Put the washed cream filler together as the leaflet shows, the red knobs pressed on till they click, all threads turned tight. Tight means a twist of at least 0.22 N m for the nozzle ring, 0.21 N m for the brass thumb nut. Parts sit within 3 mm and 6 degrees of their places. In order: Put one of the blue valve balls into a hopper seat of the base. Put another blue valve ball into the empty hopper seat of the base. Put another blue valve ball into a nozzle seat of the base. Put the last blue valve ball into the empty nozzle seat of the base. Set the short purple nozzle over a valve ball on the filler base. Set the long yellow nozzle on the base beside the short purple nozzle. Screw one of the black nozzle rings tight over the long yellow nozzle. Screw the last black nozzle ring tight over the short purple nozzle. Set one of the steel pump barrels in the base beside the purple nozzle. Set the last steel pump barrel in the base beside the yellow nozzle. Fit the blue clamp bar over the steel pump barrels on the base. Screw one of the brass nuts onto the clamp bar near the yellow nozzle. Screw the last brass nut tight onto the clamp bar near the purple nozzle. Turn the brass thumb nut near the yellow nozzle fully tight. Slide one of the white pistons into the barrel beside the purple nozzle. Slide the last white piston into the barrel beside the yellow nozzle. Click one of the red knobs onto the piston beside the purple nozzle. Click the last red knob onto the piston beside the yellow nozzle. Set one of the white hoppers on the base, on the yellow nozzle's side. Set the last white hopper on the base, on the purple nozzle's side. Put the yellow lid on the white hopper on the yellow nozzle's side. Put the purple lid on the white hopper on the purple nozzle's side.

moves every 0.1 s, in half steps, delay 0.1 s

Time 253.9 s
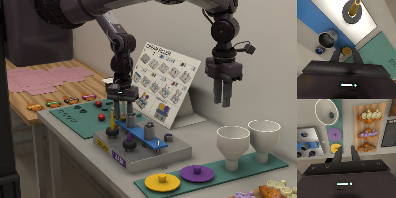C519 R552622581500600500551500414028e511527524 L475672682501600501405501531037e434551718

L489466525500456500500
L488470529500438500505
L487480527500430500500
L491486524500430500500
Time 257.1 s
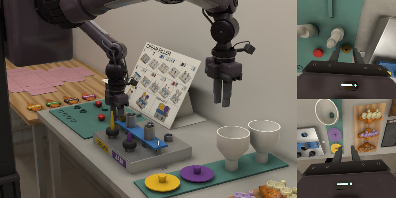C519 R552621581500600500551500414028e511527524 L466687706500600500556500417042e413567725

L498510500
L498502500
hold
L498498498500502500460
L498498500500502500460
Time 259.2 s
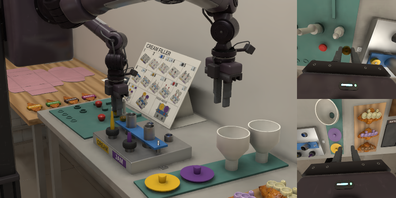C519 R552621581500600500551500414028e511527524 L467673705500600500557500418027e410563728

L530428439500472500500
L541448422500458500500e559496481
L545464411500444502500e572506473
L546476409500432502500e576516464
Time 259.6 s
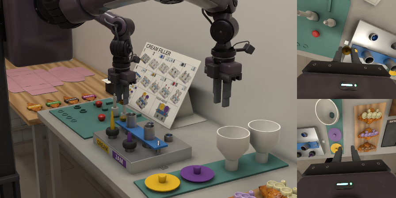C519 R552621581500600500551500414028e511527524 L475659691500600500576500435027e415559727

L545486411500426500500e573514460
L541490414500424498500e575500456
L538490417500422498500e574490452
L537490421498422500500e569498447
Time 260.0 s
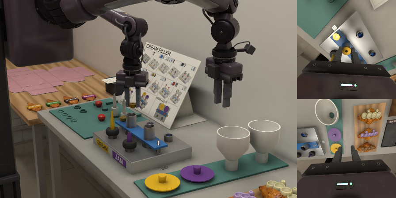C519 R552621581500600500551500414028e511527524 L485656671500600500599500486027e432561718

L539492420498422500500e567496441
L540494418500422500500e566492435
L543494413500424500500e564498425
L544498409500428500500e559502418
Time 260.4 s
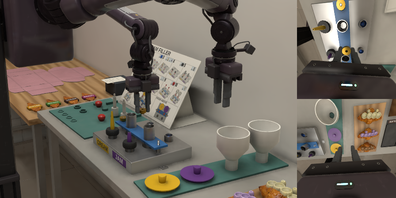C519 R552622581500600500551500414028e511527524 L494655652499600500590501544027e447559705

L542510409500436498500e553508411
L541522414500446498500e542520409
L533534432500462498500
L521546453500478498500
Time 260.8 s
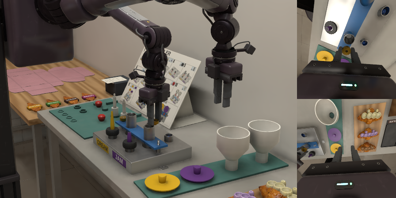C519 R552622581500600500551500414028e511527524 L505658632500600500561500579027e458561686

L510542478
L501530494
L498514500
L496504501500498500500
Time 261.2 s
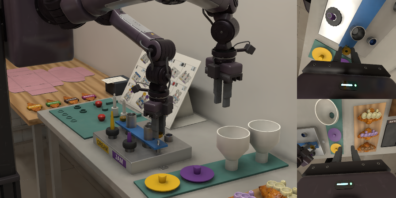C519 R552621581500600500551500414028e511527524 L507667628500600500556500583027e460567677

hold
hold
hold
hold
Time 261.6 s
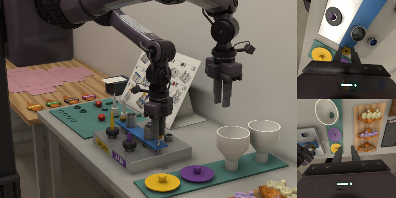C519 R552621581500600500551500414028e511527524 L507667628500600500556500583027e460568676

L496498503
L495498505
hold
hold
hold
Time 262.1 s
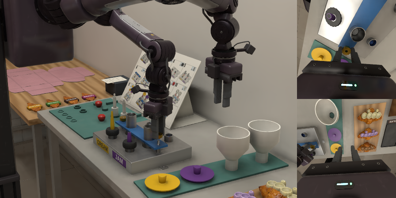C519 R552621581500600500551500414028e511527524 L507667628500600500556500583027e460568677

L498504498
L498512498
L496514499
L496512501
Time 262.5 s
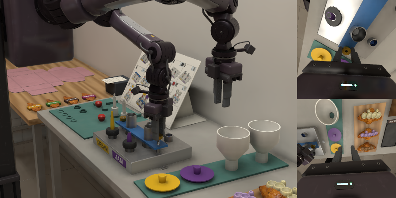C519 R552621581500600500551500414028e511527524 L507668628500600500556500583027e460569676

L496512501
L496512501
hold
hold
